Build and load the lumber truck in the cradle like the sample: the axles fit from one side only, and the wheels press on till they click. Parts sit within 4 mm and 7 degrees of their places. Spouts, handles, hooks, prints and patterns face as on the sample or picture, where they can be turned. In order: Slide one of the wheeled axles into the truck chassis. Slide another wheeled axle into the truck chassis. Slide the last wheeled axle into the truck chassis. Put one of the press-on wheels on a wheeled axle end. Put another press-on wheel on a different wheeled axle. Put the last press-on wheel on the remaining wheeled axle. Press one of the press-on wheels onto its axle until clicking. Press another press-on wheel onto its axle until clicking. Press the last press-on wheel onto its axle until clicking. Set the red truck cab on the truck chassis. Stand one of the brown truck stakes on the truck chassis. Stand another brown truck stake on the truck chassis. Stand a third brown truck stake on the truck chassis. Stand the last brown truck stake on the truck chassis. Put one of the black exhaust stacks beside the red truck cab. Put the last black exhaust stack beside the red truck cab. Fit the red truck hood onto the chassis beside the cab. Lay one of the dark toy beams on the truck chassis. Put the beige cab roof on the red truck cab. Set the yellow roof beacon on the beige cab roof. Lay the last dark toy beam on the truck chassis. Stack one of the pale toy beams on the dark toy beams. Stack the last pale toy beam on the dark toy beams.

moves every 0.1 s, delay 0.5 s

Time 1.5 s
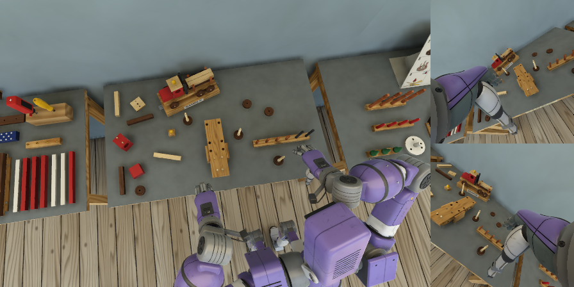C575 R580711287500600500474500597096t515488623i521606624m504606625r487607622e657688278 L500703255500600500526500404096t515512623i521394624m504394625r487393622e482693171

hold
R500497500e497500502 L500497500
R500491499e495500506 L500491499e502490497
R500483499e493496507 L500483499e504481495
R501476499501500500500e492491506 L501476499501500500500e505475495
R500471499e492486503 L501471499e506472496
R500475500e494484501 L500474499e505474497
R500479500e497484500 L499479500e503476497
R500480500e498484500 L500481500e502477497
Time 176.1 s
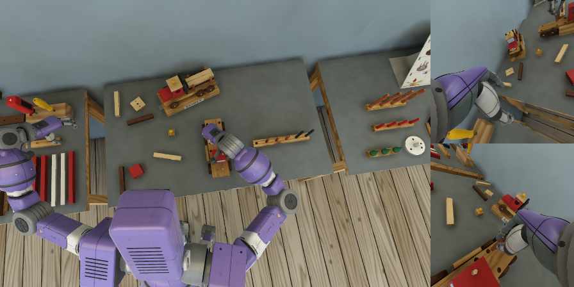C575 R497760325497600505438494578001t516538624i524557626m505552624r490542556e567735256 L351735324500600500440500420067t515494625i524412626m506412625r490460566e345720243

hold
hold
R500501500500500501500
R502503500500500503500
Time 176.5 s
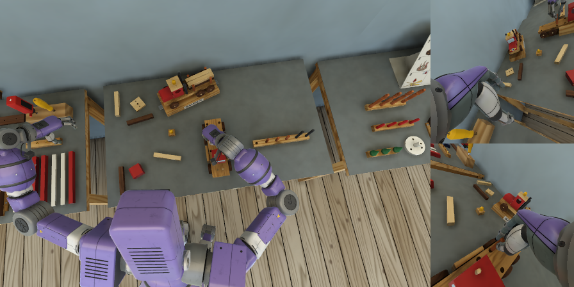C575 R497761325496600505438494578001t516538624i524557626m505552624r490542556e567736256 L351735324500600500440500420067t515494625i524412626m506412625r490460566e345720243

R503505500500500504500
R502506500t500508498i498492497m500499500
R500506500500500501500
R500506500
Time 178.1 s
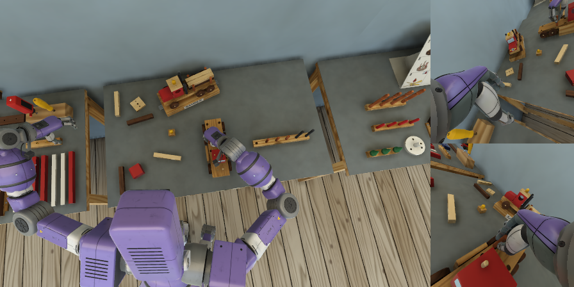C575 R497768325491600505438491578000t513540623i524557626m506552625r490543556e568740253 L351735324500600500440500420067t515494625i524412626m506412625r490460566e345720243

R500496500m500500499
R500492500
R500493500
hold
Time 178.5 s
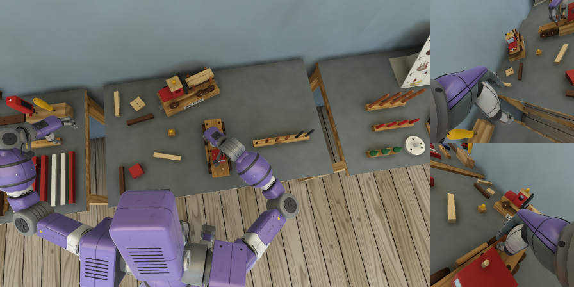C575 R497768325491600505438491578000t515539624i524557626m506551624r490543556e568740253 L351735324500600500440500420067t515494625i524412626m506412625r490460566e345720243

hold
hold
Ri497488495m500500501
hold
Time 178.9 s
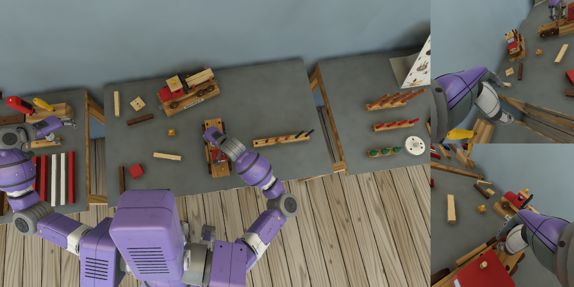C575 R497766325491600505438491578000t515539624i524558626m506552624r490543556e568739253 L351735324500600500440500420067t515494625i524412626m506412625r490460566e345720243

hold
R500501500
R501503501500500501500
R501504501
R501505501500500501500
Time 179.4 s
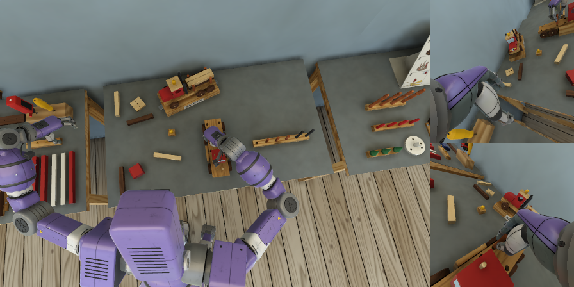C575 R497766325491600505438491578000t515539624i524558626m506552625r490543556e568739253 L351735324500600500440500420067t515494625i524412626m506412625r490460566e345720243

R500505500
R500506500
R500506500
R500507500
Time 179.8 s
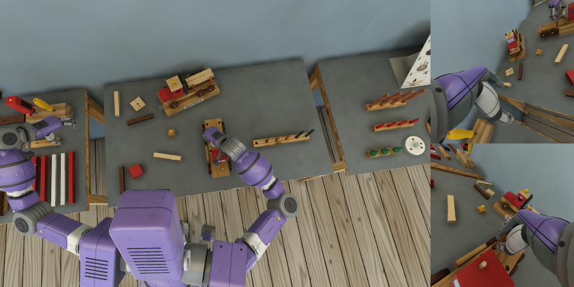C575 R498767325490599505438490578000t515539624i524558626m506552625r490543556e568739253 L351735324500600500440500420067t515494625i524412626m506412625r490460566e345720243

R500509499
R500508500
R500508500t505511496m500501500
R500509500
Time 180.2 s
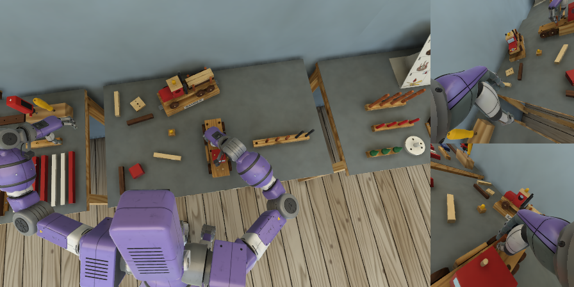C575 R498769325490599505438490578000t515539624i523558626m506552625r490543556e568740252 L351735324500600500440500420067t515494625i524412626m506412625r490460566e345720243

R500508499
R500506500
hold
R500504500
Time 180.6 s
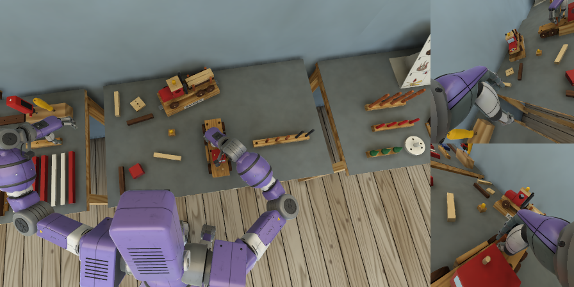C575 R498771325490599505438490578000t515539623i523558626m506552624r490543556e568741252 L351735324500600500440500420067t515494625i524412626m506412625r490460566e345720243

hold
hold
Rt502506498i499494498
R500503500t499500500i500499500m500500501
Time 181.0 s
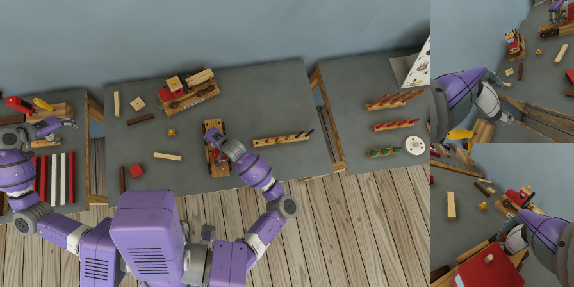C575 R498772325490599505438490578001t515539624i523558626m506552624r490543556e568742251 L351735324500600500440500420067t515494625i524412626m506412625r490460566e345720243

R500502500t500499500i500501500m500501500
R500500500t500498500i500501500m500502500
R500491500t500498500i499502500m500503500
R500482500t500497500i499502500m500504500
R499476500t500493500i499507499m500511500r500498504
R500474499i500506499m500511500r500499505e503486505
R502469500t500495501i501503500m500507501r500499505
R507469500500502500500i501499500r500499505
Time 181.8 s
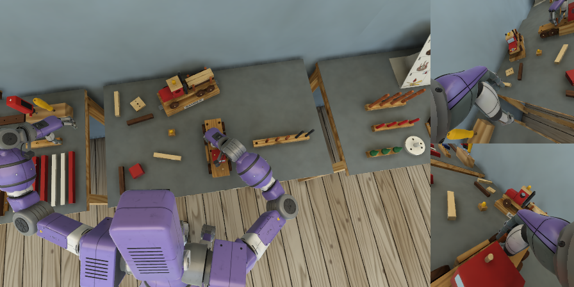C575 R498771325490599505438490578006t515537624i524561626m506554624r490543556e568741252 L351735324500600500440500420067t515494625i524412626m506412625r490460566e345720243

R523482501500505500500r500499504
R541498502500509499500t500499500r500499503
R552508502499511499500r500499502 L501500500
R553510502499512499500
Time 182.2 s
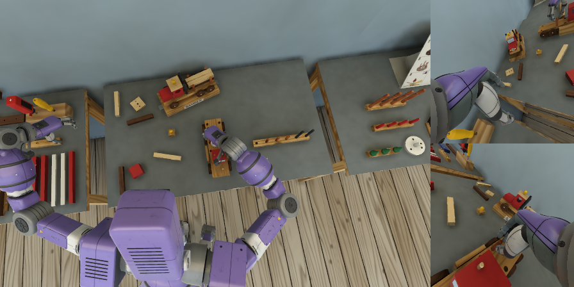C575 R498761325490599505438490578020t515531624i523567625m506564624r490542560e569736254 L351735324500600500440500420067t515494625i524412626m506412625r490460566e345720243

R552510502499511498500
R551510502500511498500
R552511502500512498500e514493477
R552511502500512499500
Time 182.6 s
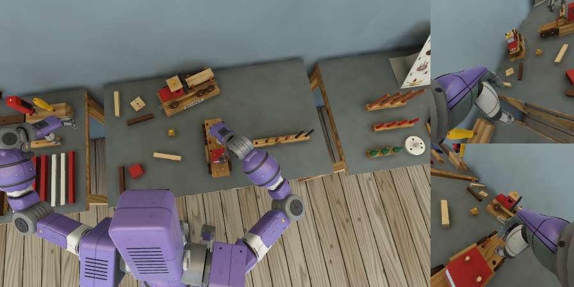C575 R512756326491599506447491584021t515529625i524565625m506565625r490540565e575733248 L351735324500600500440500420067t515494625i524412626m506412625r490460566e345720243

R553511502499511499500
R551511502499511499500
R548509502500511498500
R544509501500510498500
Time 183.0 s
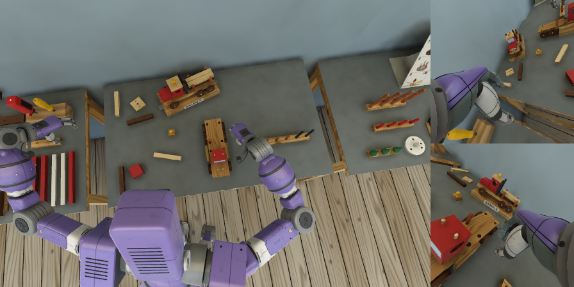C575 R531760327494600506460492591022t515528624i524565625m506565625r490540566e581731238 L351735324500600500440500420067t515494625i524412626m506412625r490460566e345720243

R535507501500508499500
R524505501500505499500
R512503501500503499500
hold
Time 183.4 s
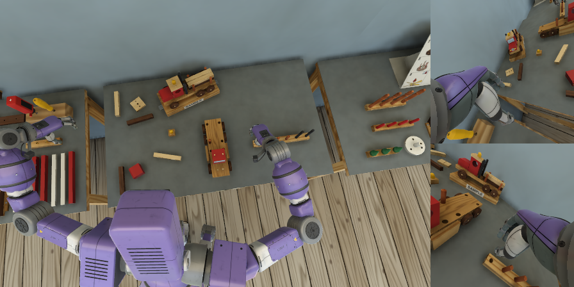C575 R553764328496600506475493597022t515528624i524565625m506565625r490540566e585729232 L351735324500600500440500420067t515494625i524412626m506412625r490460566e345720243

R500500500
hold
hold
hold
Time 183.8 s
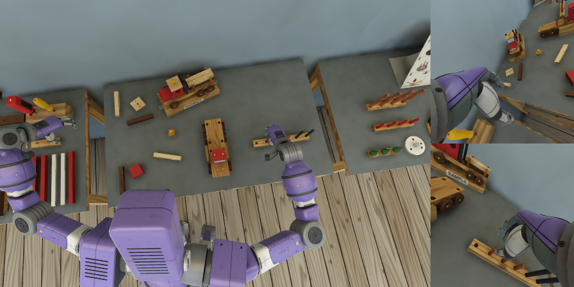C575 R566767329498600506485494599022t515528624i524565625m506565625r490540566e586729229 L351735324500600500440500420067t515494625i524412626m506412625r490460566e345720243

hold
R500509501
R500517501499500500500
R500521501
R500520501
R500518501
R500514500
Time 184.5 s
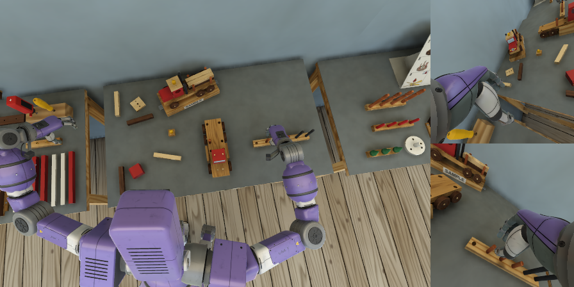C575 R566768329499600506485494599022t515528624i524565625m506565625r490540566e585729229 L351735324500600500440500420067t515494625i524412626m506412625r490460566e345720243

R500508500
hold
hold
hold
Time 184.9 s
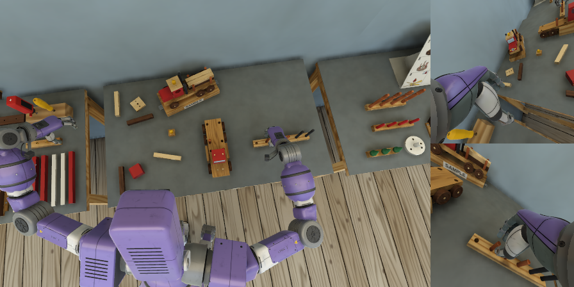C575 R566777329499600505485495599022t515528624i524565625m506565625r490540566e584732230 L351735324500600500440500420067t515494625i524412626m506412625r490460566e345720243

Rt500506500i500495500m500496500
hold
Ri500495500m500495500
Rt500505500i500495500m500495500
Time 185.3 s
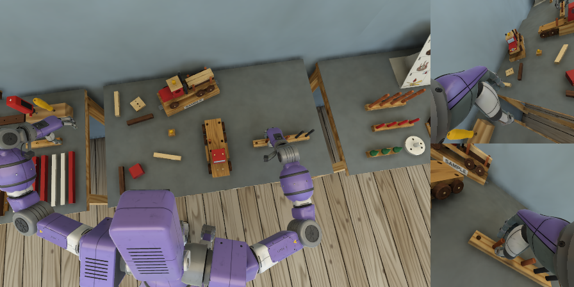C575 R566779329499600505485495599022t515528624i524565625m506565625r490540566e584733230 L351735324500600500440500420067t515494625i524412626m506412625r490460566e345720243

Rt500505500i500495500m500495500
Rt500505500i500495500m500495500
Rt500500499i500494500m501498500
Rt501506498i499498499m500498499
Rt501512496i498496498m500496498r500501498
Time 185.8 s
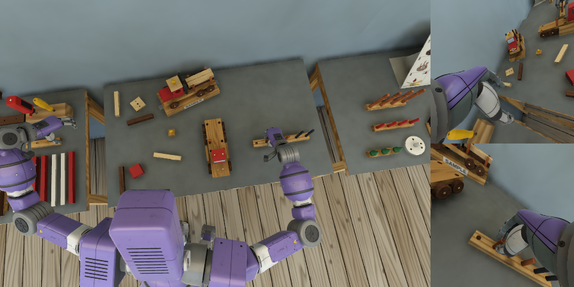C575 R566779329499600505485495599009t515535625i524559625m506559625r490540566e584733230 L351735324500600500440500420067t515494625i524412626m506412625r490460566e345720243

Rt502517494i498496497m499494497r500500497
R500495500t502515495i498494497r500500497
R500485500t502513495i498493497r500500497e503492501
R498473500500499500500m500494497r500500497e504487501
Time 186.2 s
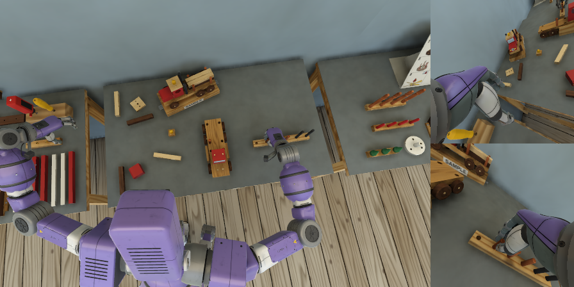C575 R566778329499600505485495599004t515536624i524555626m506556625r490540566e584733230 L351735324500600500440500420067t515494625i524412626m506412625r490460566e345720243

R496465500t501511496r500500497
R484468500500496500500
R465478499500490500500t500511496r500501497
R450484499500486500500
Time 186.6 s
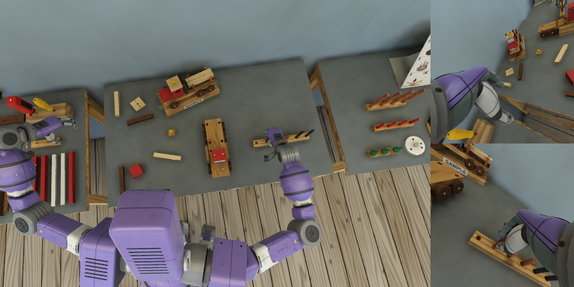C575 R566776329499600505485495599001t515540624i524556625m505556625r490540562e585732230 L351735324500600500440500420067t515494625i524412626m506412625r490460566e345720243

R446487499500485500500
R445488499500485500500r500501498
R446489499500485501500
R447488499500485501500
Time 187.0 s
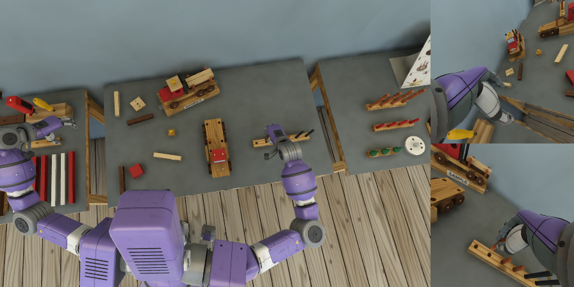C575 R559764329499600506478494597001t515540624i524556625m505556625r490541559e585728232 L351735324500600500440500420067t515494625i524412626m506412625r490460566e345720243

R447488498500485500500
R448492499500486500500e485501524
R455501499500488501500e486503520
R469510499500492501500
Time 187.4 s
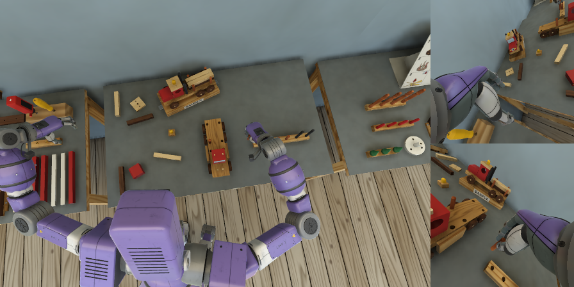C575 R536758328498600505458494590001t515540623i524556625m505556625r490542556e581730240 L351735324500600500440500420067t515494625i524412626m506412625r490460566e345720243

R485517499500496500500t499510496r500501500
R495516500
R500509500
Rt502512496
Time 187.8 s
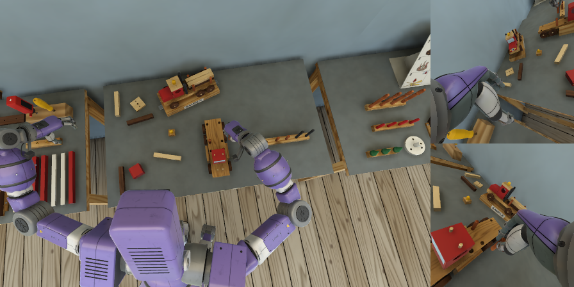C575 R515756327496600505441494580001t515540623i524556625m505556625r490542556e575731250 L351735324500600500440500420067t515494625i524412626m506412625r490460566e345720243

hold
hold
hold
hold
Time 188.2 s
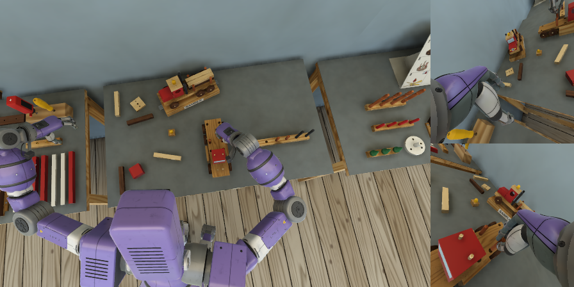C575 R511761327496600504438494578002t515540623i523556625m505556625r490543556e573734250 L351735324500600500440500420067t515494625i524412626m506412625r490460566e345720243

hold
R500501500501500501500
R501503499503500502500
R502504498504500502500
R501505499
R500505500
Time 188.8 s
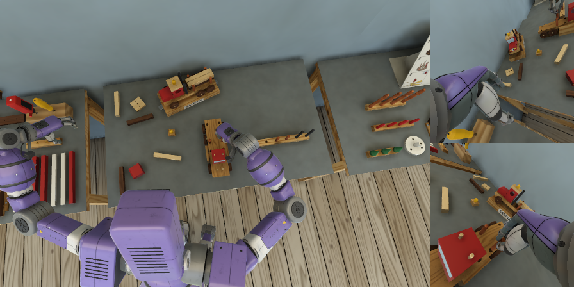C575 R511761327496600505438494578001t515540624i523556625m505556625r490543556e573734250 L351735324500600500440500420067t515494625i524412626m506412625r490460566e345720243

R500506500
R500506500
R500505500
R500505500
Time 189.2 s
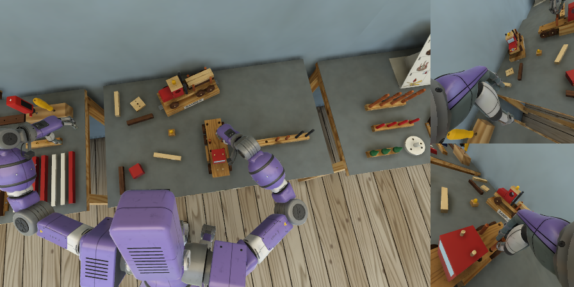C575 R512763327494599509438490578001t515540624i523556625m505556625r490543556e574735248 L351735324500600500440500420067t515494625i524412626m506412625r490460566e345720243

R500506500
R500507500
R501508500500500500500
R501508500
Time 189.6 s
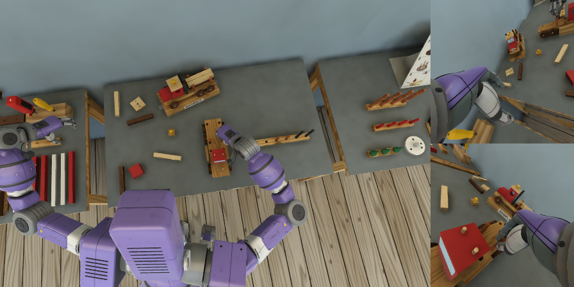C575 R512765327494599509438489578001t515540624i523556625m505556625r490543556e574736247 L351735324500600500440500420067t515494625i524412626m506412625r490460566e345720243

R501509500
R500508500
Rt500512496i499493498m500495498
hold
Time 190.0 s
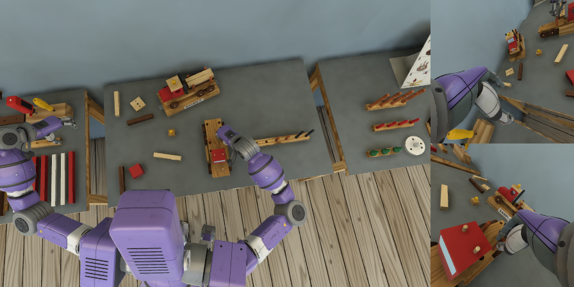C575 R512766327494599509438489578001t515540624i523556625m505556625r490543556e574737247 L351735324500600500440500420067t515494625i524412626m506412625r490460566e345720243

hold
hold
hold
Rt500506498i499497499m500497499
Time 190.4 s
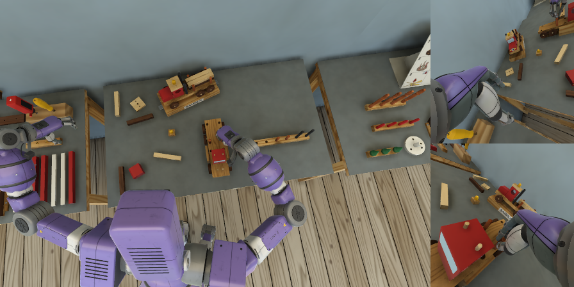C575 R512768327493599509438489578001t515540624i524556625m505556625r490543556e574738246 L351735324500600500440500420067t515494625i524412626m506412625r490460566e345720243

R500503500t501500500i500501500m500499500
Rt500499500m500501500
R500500500t500498500i500501500m500502500
R500491499t500498500i500502500m500503500
R500481499t500498500i500503500m500503500
R500472500t500493500i500508499m500508499r500499504
R503470500t500493501i499506500m501507500r500499505
R517478501500505500500t500494500m501504500r500499505
R533489502499511500500t500497500r500499505
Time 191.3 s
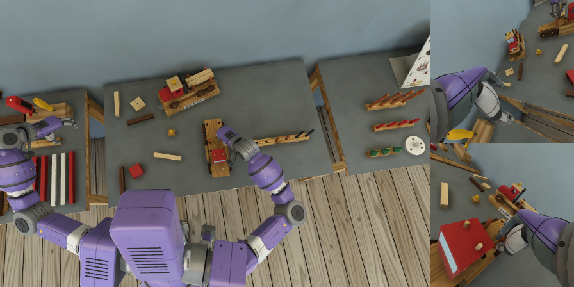C575 R512768327494599509438489578006t515538624i525558626m505558625r490543556e574737247 L351735324500600500440500420067t515494625i524412626m506412625r490460566e345720243

R545500502499516500500t500498500r500499505
R551507502499518500500r500499504e515493477
R553511503499518500500e514493477
R554511503499518500500
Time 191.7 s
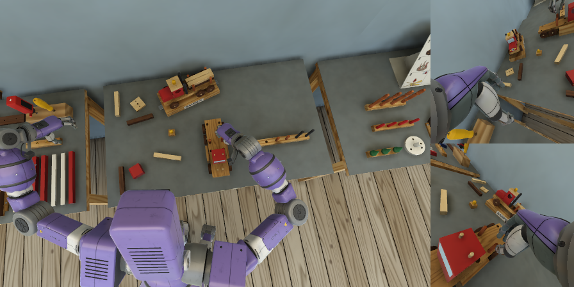C575 R513757327494599509438489578019t515531624i524565625m506566625r490542560e575733248 L351735324500600500440500420067t515494625i524412626m506412625r490460566e345720243

R552512502499517500500
R553511503499518499500
R551512502498518499500
R551511502499518499500
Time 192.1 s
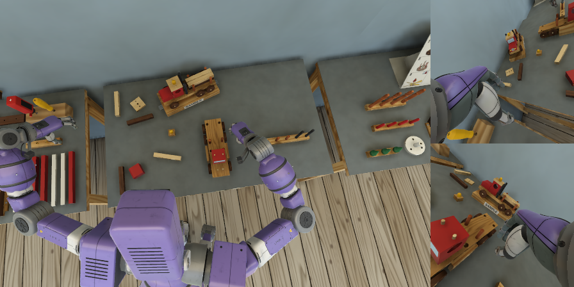C575 R532757328496600509458490590022t515529624i524565626m506565625r490541566e581730239 L351735324500600500440500420067t515494625i524412626m506412625r490460566e345720243

R549511502499517500500
R544510502499515500500
R535508502499511499500
R524506502499508499500
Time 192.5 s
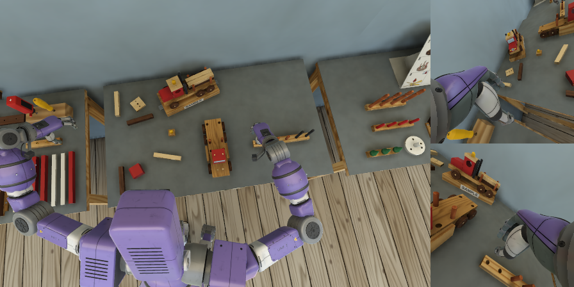C575 R554762329498600508482492598022t515529624i524565626m506565625r490540566e585729232 L351735324500600500440500420067t515494625i524412626m506412625r490460566e345720243

R512503501
hold
hold
hold
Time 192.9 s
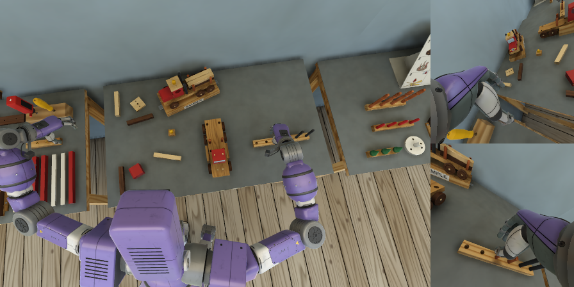C575 R574766330499600506506494600022t515529624i524565626m506565625r490540566e586729230 L351735324500600500440500420067t515494625i524412626m506412625r490460566e345720243

hold
hold
hold
R500508500
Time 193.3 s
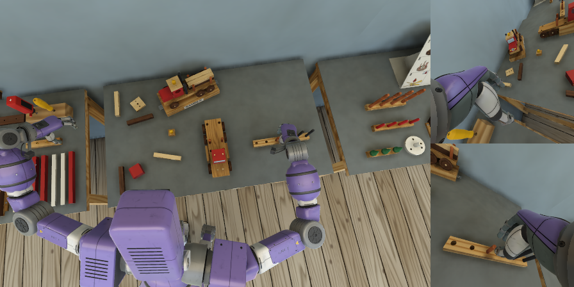C575 R578767331500600506511494599022t515529624i524565626m506565625r490540566e585729230 L351735324500600500440500420067t515494625i524412626m506412625r490460566e345720243

R500517501501501500500
R500521501e500504498
R500519501
R501516501
R500514501
R500508500
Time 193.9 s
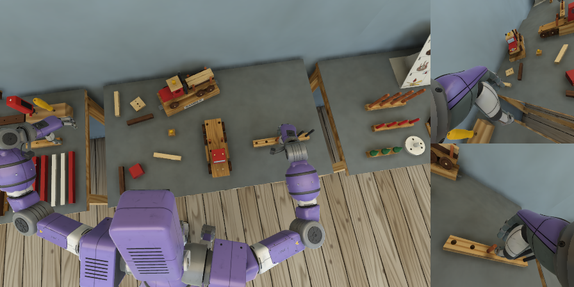C575 R578771331501600506511494599022t515529624i524565626m506565625r490540566e585730230 L351735324500600500440500420067t515494625i524412626m506412625r490460566e345720243

hold
hold
R500500500t500503500i500496500m500498500
Rt500505500i500494500m500496500
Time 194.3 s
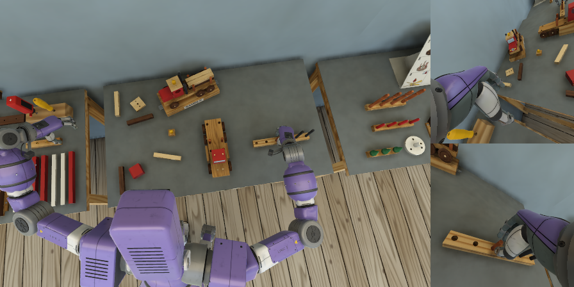C575 R579778331501600506511494599022t515529624i524565626m506565625r490540566e585732230 L351735324500600500440500420067t515494625i524412626m506412625r490460566e345720243

Rt500505500i500494499m500496500
Rt500504500i500494499m500496500
Rt500504500i500495500m500496500
Rt500504500i500496500m500496500
Rt500504500i500495500m500496500
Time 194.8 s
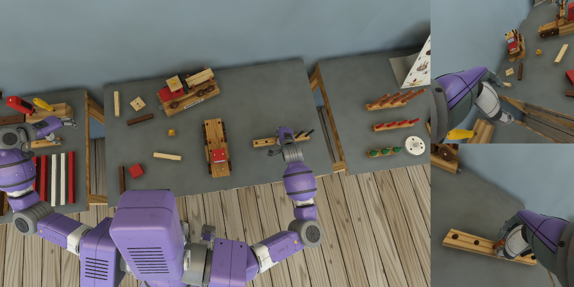C575 R578778331501600506511494599019t515530624i524563626m506564625r490540566e585732230 L351735324500600500440500420067t515494625i524412626m506412625r490460566e345720243

Rt499500500i500495500m501500500
Rt500505498i499498499m500498499
Rt501511496i499498498m500496498r500500497
R500499500t502513495i499498498m499494497
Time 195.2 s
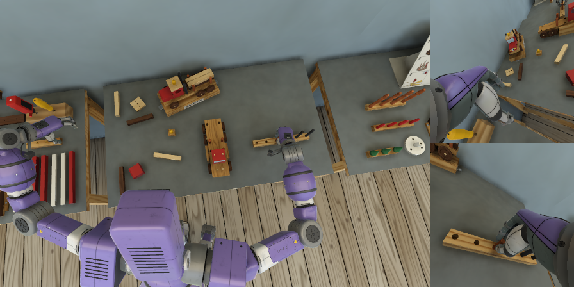C575 R578778331501600506511494599007t515536625i524556625m506559625r490540566e585732230 L351735324500600500440500420067t515494625i524412626m506412625r490460566e345720243

R500490500t501509497m499495498r500500497
R500479500i499496499m500494498r500500497
R498470501500499500500
R493467501500498500500r500500497
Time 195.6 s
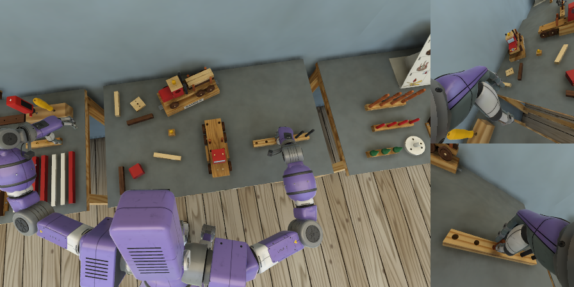C575 R578778331501600506511494599004t515537624i524553625m506558625r490540566e585732230 L351735324500600500440500420067t515494625i524412626m506412625r490460566e345720243

R476474505500494500500t500509497m500494497r500501497
R459484509500489500500
R450491511500486500500i499496498r500501497
R448492511500486500500r500501498e490502521
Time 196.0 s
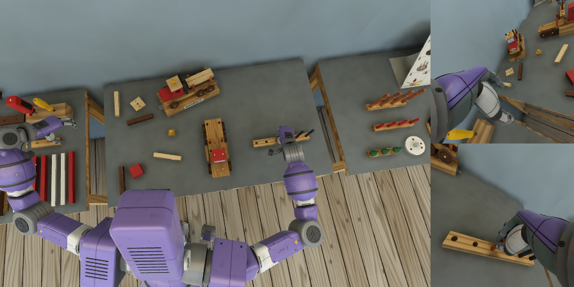C575 R578773331501600506511494599002t516539623i524553625m506558625r490541561e585730230 L351735324500600500440500420067t515494625i524412626m506412625r490460566e345720243

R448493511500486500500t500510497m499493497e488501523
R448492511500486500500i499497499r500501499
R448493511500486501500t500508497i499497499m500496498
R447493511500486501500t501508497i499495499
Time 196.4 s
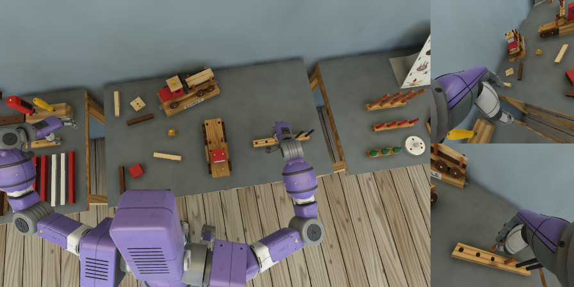C575 R564763334500600507497493600002t516539624i523553625m507558625r490542558e583730236 L351735324500600500440500420067t515494625i524412626m506412625r490460566e345720243

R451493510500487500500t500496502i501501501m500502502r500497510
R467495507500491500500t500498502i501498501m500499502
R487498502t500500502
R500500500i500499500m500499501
